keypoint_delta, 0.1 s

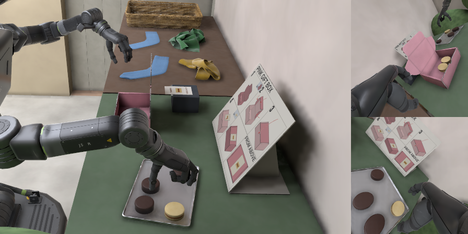R 24 643 761, 0 100 0, 95 0 31, 86, tips 15 -4 124, 24 97 126, 6 97 125, -10 40 66, -22 39 59. L -198 588 1477, 29 94 -18, -81 34 48, 52, tips 15 -13 124, 24 -80 125, 7 -80 125, -10 -40 66, -21 -39 60. Base. Camera 760, 3 50 86, 100 -6 0

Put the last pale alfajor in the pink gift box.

R511545498497501498506500500t500500500i500500500m500500500r500500499l500501500 L500500500497502502504499498t500500500i500500499m500500500r500500500l500500500 B500500500
